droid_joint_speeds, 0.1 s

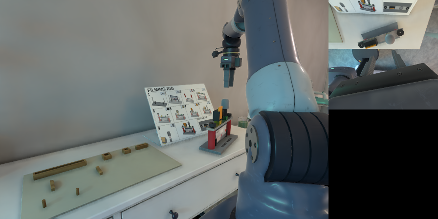R joints 45 39 48 0 92 -62, 445 -389 1199, 1 0 -100, 28 -96 0, 50. Torso joints 585. Base. Camera -45 331 1263, 79 -58 -21, -59 -80 -1

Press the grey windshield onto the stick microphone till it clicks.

[0.03, -0.23, 0.32, 0.00, -0.09, -0.03, 0.55, 0.000, 0.000, 0.000, 0.00]
